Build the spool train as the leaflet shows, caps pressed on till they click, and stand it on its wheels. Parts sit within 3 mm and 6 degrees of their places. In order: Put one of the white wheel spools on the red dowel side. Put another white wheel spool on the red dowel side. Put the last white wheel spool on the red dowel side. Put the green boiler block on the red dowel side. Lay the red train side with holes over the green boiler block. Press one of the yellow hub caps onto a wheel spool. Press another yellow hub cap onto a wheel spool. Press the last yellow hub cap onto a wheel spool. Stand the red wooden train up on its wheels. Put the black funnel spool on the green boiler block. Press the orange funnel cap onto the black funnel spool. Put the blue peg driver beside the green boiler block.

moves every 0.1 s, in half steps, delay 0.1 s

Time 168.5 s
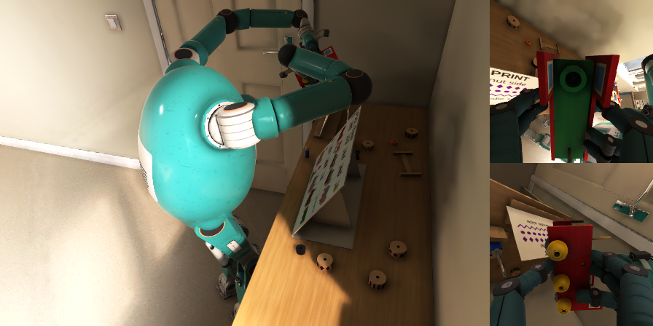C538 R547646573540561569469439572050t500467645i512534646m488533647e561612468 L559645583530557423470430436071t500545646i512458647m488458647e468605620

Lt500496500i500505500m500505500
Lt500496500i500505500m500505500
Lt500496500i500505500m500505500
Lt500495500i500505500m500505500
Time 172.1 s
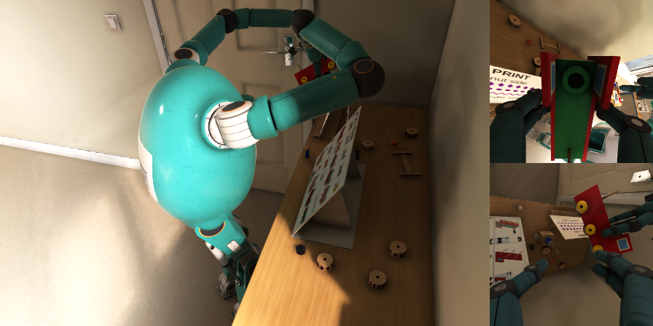C538 R555628543533583545518448584068t500457645i512542646m488541647e562598450 L558644584530559425471431434052t500536645i512468646m488467646e466604621

R560484447497538517500 L423466538534496502500e418438511
R550488460494526513500 L417462541538494502500e413436506
R538492472495516509500 L416464543543494503500
R521498485497510505500 L416464543547492503500
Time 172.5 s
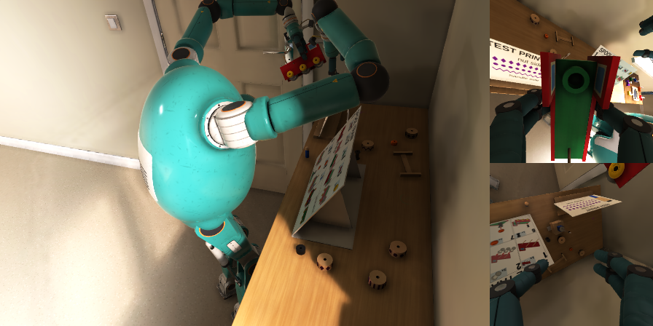C538 R568624532532589534547454576068t500457645i512542646m488541647e562596442 L542638592532574441474447419052t500536645i512468646m488467646e449592623

L417464541549492504500
L417464541551492505500
L417464541552492503500
L417464541550492502500
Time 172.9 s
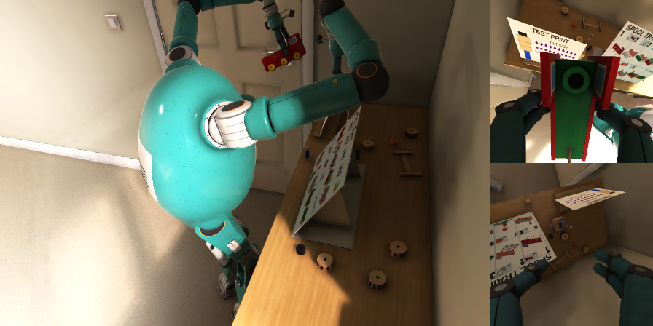C538 R571624530531590531551457574068t500457645i512542646m488541647e562596441 L524631601533591474480479404052t500536645i512468646m488467646e431585623

L418466539548494501500
L418466539547494503500
L420464540545492504500
L425468539537494501500
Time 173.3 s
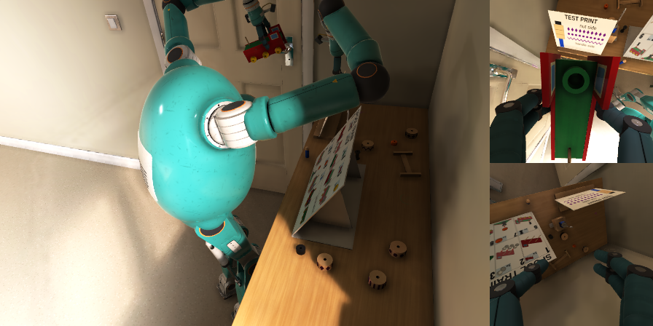C538 R571624530531590531551457574068t500457645i512542646m488541647e562596441 L506624611533594510486515402052t500536645i512468646m488467646e416585621

L433472534529496501500
L447478526522496502500
L461484518515498502500
L480492509
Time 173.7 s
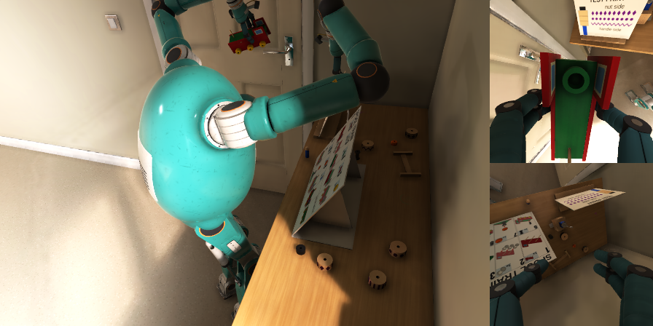C538 R571624530531590531551457574068t500457645i512542646m488541647e562596441 L491618619532589533490537408052t500536645i512468646m488467646e405589620

hold
hold
L500498500
hold
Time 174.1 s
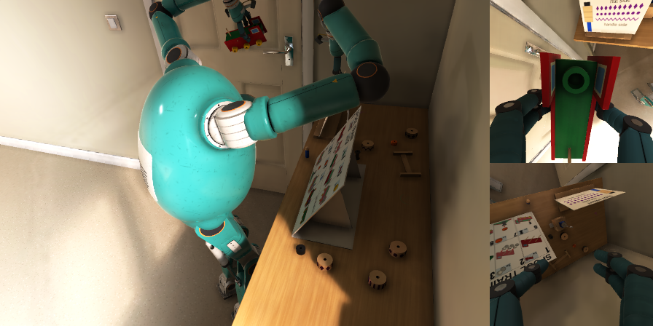C538 R571624530531590531551457574068t500457645i512542646m488541647e562596441 L489617620531588535490540409052t500536645i512468646m488467646e403590619

hold
B500500499
L500500500 B500501491
B501502476
B502502459
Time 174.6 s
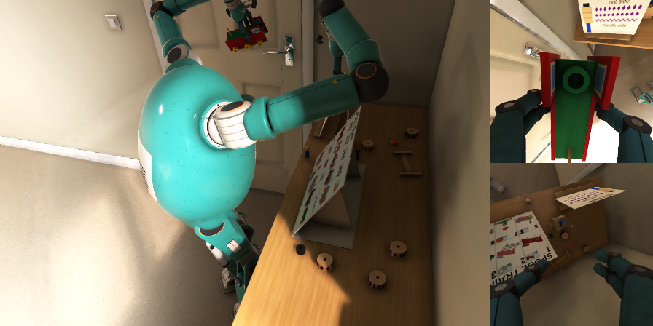C538 R571624528532590530553457573068t500457645i512542646m488541647e561596440 L491617620532588535488540409052t500536645i512468646m488467646e404590620

B502503446
B502504437
B502505432
B503504432
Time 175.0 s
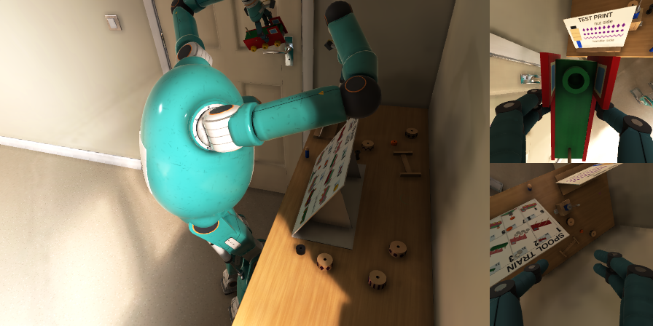C538 R576624508537590525564456563068t500457645i512542646m488541647e552596426 L512617613537588529473540412052t500536645i512468646m488467646e424590627

B503504439
B502503449
B501502462
B500501478
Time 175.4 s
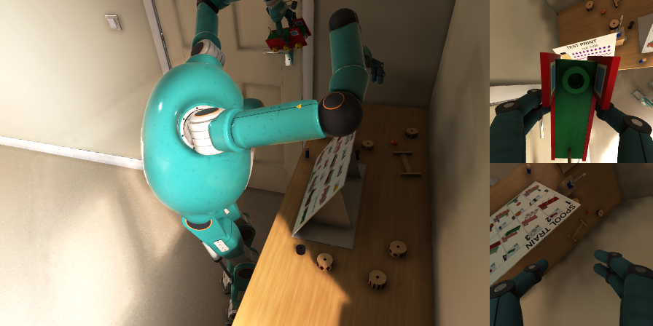C538 R577624488540590518574457551068t500457645i512542646m488541647e539596410 L532617602541588522458540418052t500536645i512468646m488467646e450590631

hold
B500500500
B501500499
B501501497
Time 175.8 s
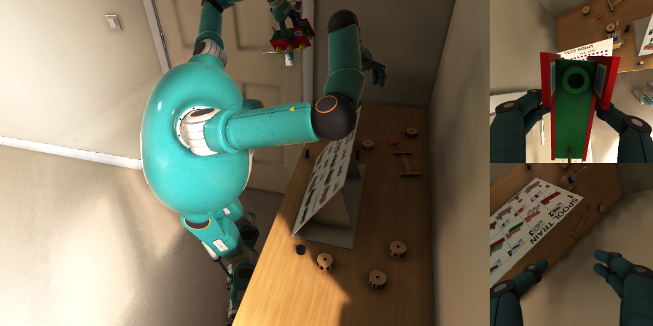C538 R577624485541590517575456549068t500457645i512542646m488541647e535596407 L535617600542588521456540419052t500536645i512468646m488467646e455590631

B500501496
B500500495
B500500494
B500500493
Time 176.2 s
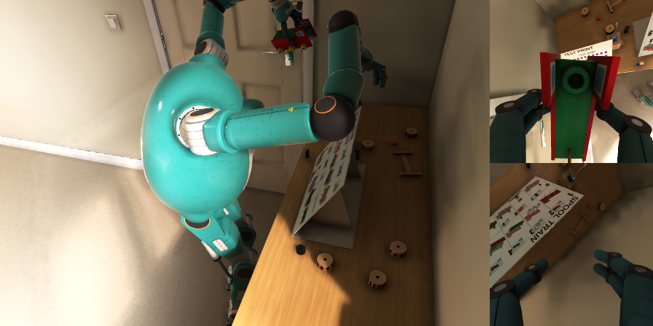C538 R577624484541590516576457548068t500457645i512542646m488541647e534596406 L536617599542588520455540420052t500536645i512468646m488467646e457590632

B500501492
B500501491
B500501490
B501501489
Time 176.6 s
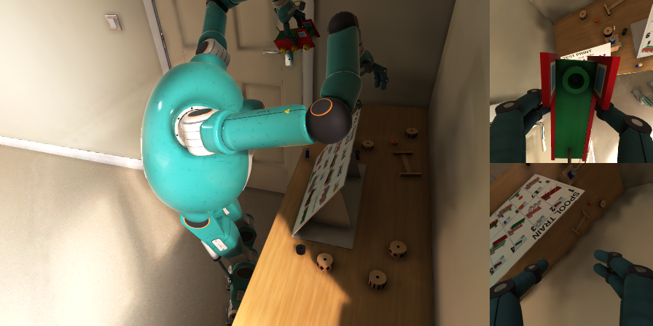C538 R576624481541590515577457546068t500457645i512542646m488541647e532596404 L539617597543588519453540421052t500536645i512468646m488467646e460590632

B501501488
B500500488
B500500487
B501501486
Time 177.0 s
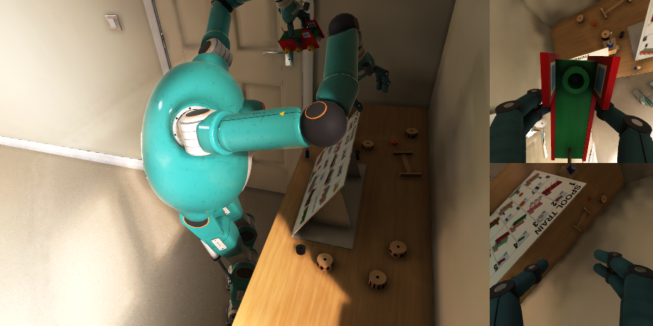C538 R576624477542590514579457544068t500457645i512542646m488541647e529596402 L543617594543588518451540423052t500536645i512468646m488467646e465590632

B501501486
B500501485
B500501484
B501501484
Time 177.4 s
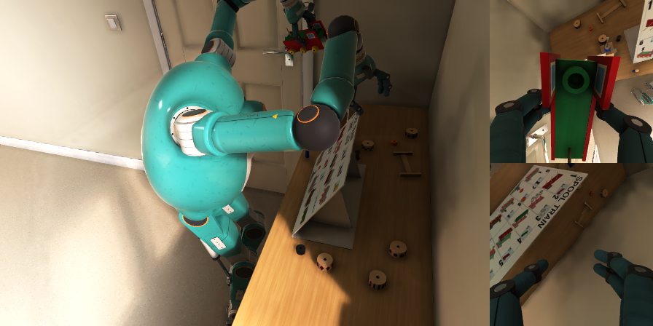C538 R575624472542590512581457540068t500457645i512542646m488541647e525596399 L547617591544588516447540425052t500536645i512468646m488467646e471590631

B501501484
B501501483
B500501482
B500501482
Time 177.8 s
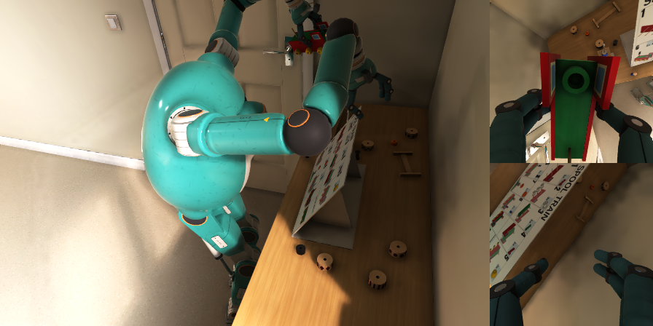C538 R574624466543590510583457536068t500457645i512542646m488541647e521596396 L552617586545588514443540428052t500536645i512468646m488467646e478590630

B501502483
B501502482
B501501482
B500501482
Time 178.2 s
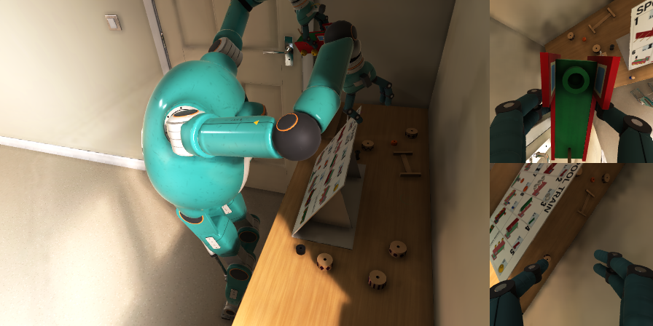C538 R573624460543590508584457531068t500457645i512542646m488541647e515596393 L557617581545588511440540431052t500536645i512468646m488467646e485590630

B500501482
B501501482
B501501482
B501501483
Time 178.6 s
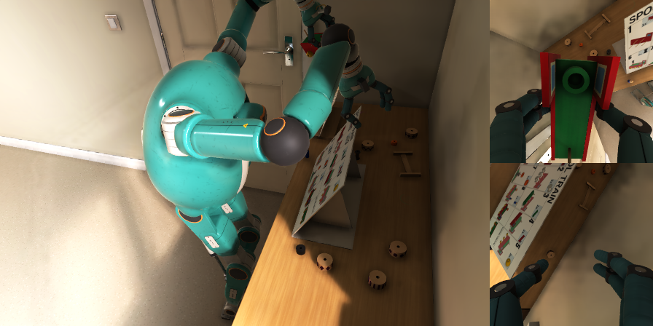C538 R570624454544590505586456527068t500457645i512542646m488541647e510596390 L561617576546588509436540434052t500536645i512468646m488467646e493590628

B500501483
B500501483
B501501483
B501501484
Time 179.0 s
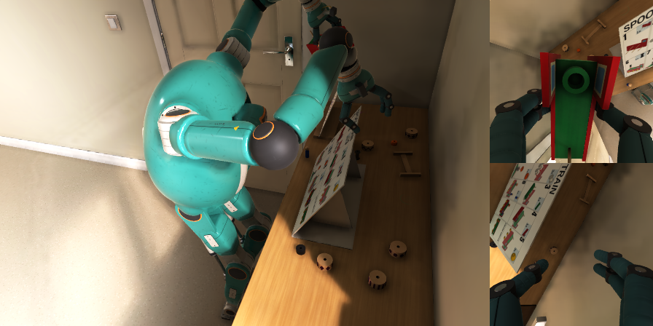C538 R568624448544590503587456522068t500457645i512542646m488541647e504596387 L566617570546588506433540438052t500536645i512468646m488467646e500590626

B501501484
B500501485
B500501485
B500501486
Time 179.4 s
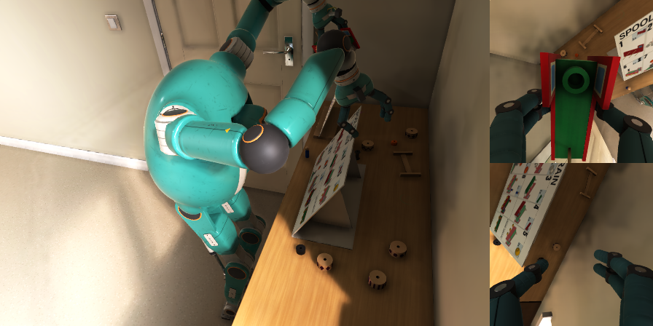C538 R566624443544590501588457518068t500457645i512542646m488541647e499596385 L570617565547588504430540441052t500536645i512468646m488467646e506590624

B501501487
B501501488
B501501488
B500501489
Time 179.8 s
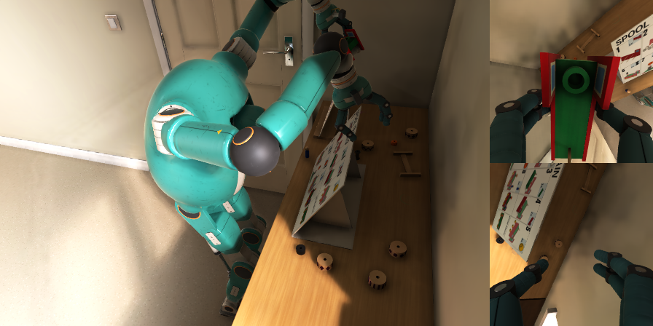C538 R564624439544590499589457515068t500457645i512542646m488541647e495596384 L572617561547588502427540444052t500536645i512468646m488467646e512590622

B500501490
B500500491
B500500492
B500500493
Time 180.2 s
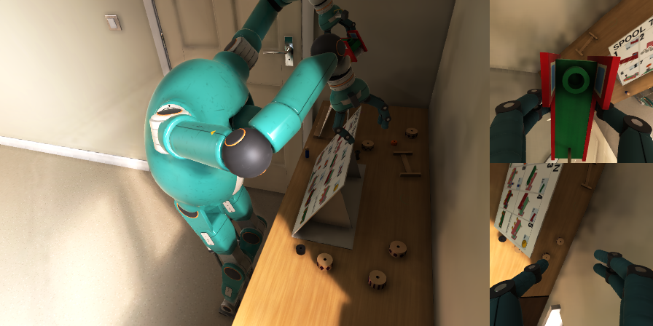C538 R563624436544590498589457512068t500457645i512542646m488541647e492596383 L574617558547588501426540446052t500536645i512468646m488467646e516590620

B500501494
B500501495
B500500495
hold
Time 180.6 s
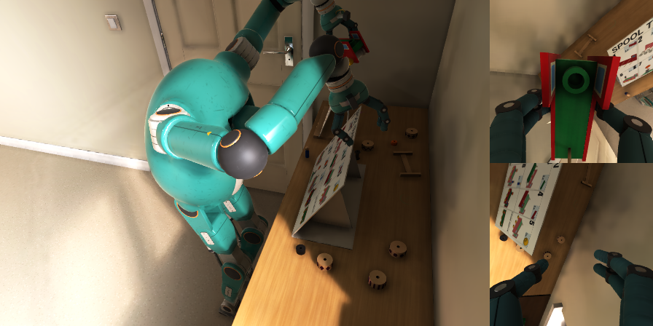C538 R562624434544590497589457510068t500457645i512542646m488541647e489596383 L575617556547588500425540447052t500536645i512468646m488467646e518590619

B501500498
hold
B500501494
B500501481
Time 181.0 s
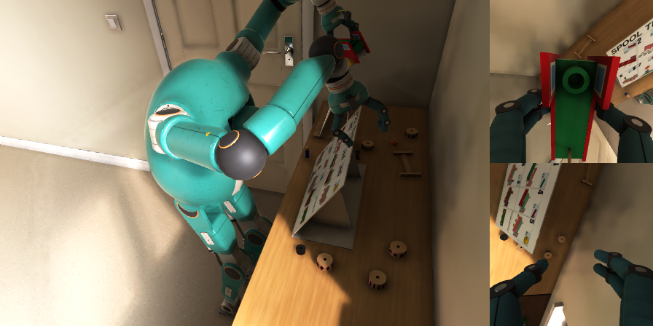C538 R561624433544590497590457510068t500457645i512542646m488541647e489596382 L576617555547588500425540448052t500536645i512468646m488467646e519590619

B501502464
B502503449
B503504438
B503505435
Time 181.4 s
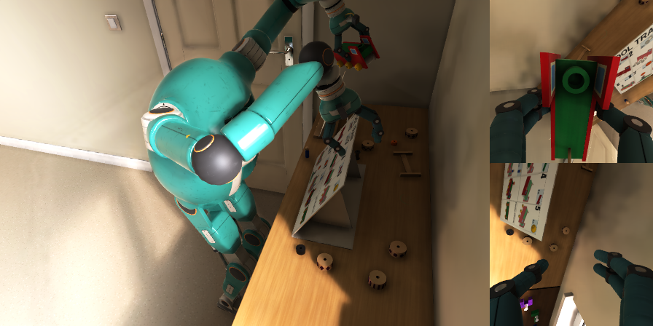C538 R553624422543590491590456499068t500457645i512542646m488541647e478596380 L582617540546588494419540457052t500536645i512468646m488467646e531590613

B502504438
B501503447
B501502459
B501502476
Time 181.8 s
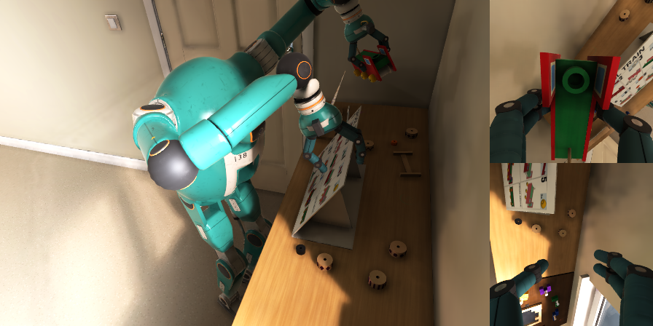C538 R540624407541590484588456483068t500457645i512542646m488541647e457596379 L589617518545588486413540472052t500536645i512468646m488467646e552590598

hold
hold
hold
hold
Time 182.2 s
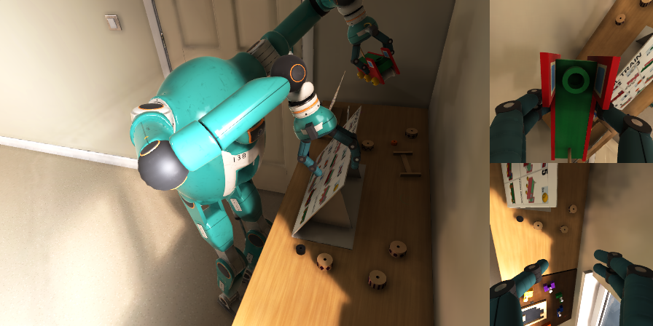C538 R538624405541590483588457481068t500457645i512542646m488541647e452596379 L590617515544588485412540474052t500536645i512468646m488467646e556590594

hold
hold
hold
hold
L512516513501498502500
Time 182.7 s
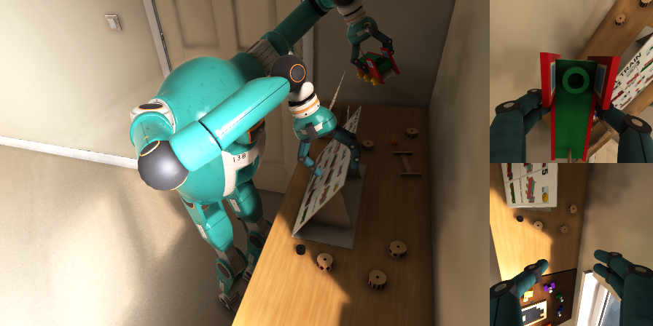C538 R538624405541590483588457481068t500457645i512542646m488541647e453596379 L590617515544588485412540474052t500536645i512468646m488467646e556590594

L527536527502498503500
L545554534504498505500
L558564534505500504500
L563572535506500498500
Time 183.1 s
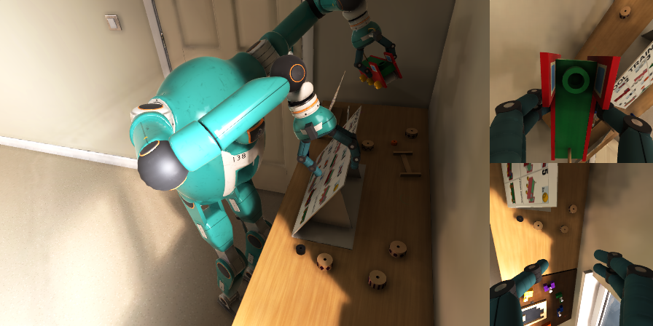C538 R538624405541590483588457481068t500457645i512542646m488541647e453596379 L595624520543589487411538474052t500536645i512468646m488467646e554593597

L559574536508498494500
L554576537507498492500
L552576541507498492500
L548578544505498494500
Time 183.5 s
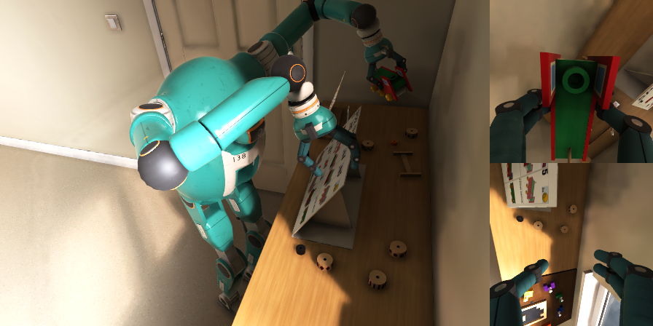C538 R538624405541590483588457481068t500457645i512542646m488541647e452596379 L609641528545589492413542475052t500536645i512468646m488467646e552596600

L542580546506500495500
L535580551508500497500e493512510
L528580554506498498500
L520580555506498498500
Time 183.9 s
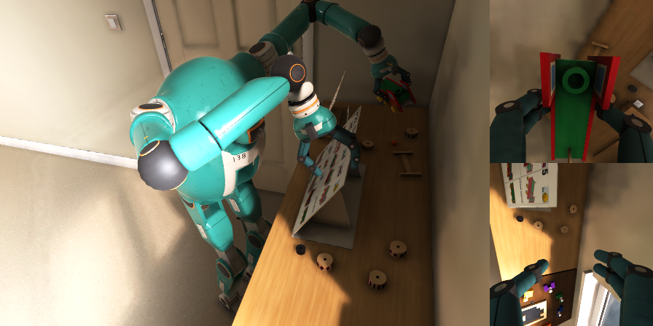C538 R538624405541590483588457481068t500457645i512542646m488541647e452596379 L618658539548588497414546477052t500536645i512468646m488467646e550598602

L511582559507498500500
L503580562507498500500
L497580564507498502500
L491578566504500512500
